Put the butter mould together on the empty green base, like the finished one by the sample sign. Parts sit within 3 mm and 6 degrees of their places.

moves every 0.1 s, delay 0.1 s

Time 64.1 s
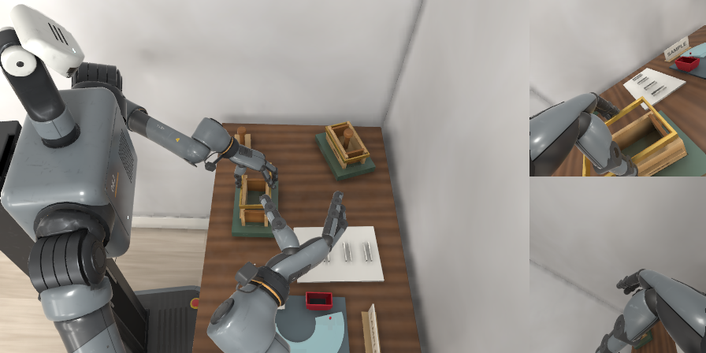C553 R515644349493497600599510508096t517487622i529606623m506607625r482607621e440712279 L493759439511599490401511500087t517504623i528401625m506402625r486458556e382718483

L498505498
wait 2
L500499500
hold
L500500500
L499502500499501499500
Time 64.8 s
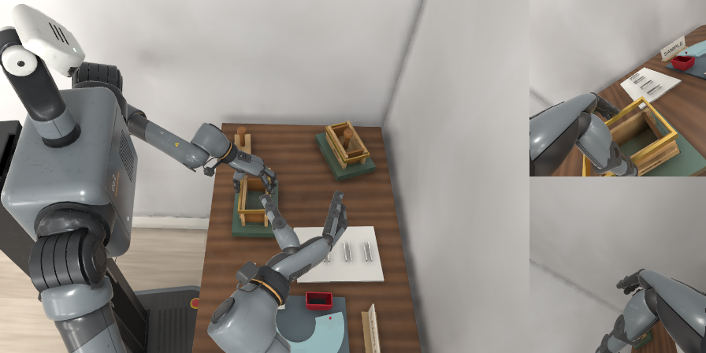C553 R515644349493497600599510508096t517487622i529606623m506607625r482607621e440712279 L493761439511599490401511500087t517504623i528401626m506402625r486458556e382719482

L499503500
L499504501499500500500
L499505500
L501504499
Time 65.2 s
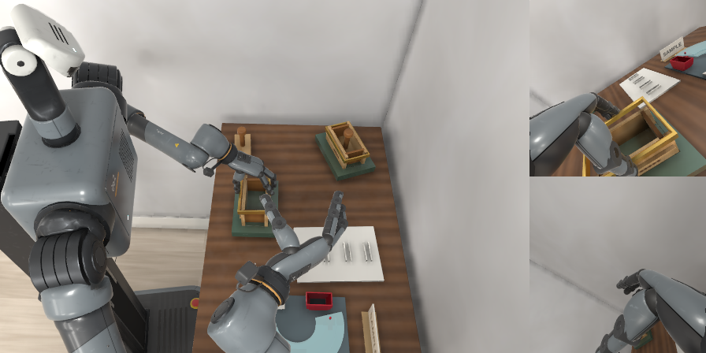C553 R515644349493497600599510508096t517487622i529606623m506607625r482607621e440712279 L493763439511599488401511501087t517504623i528401626m506402625r486458556e381718482

L503501497
L503500496
L502501497501500501500
L501503499502500503500
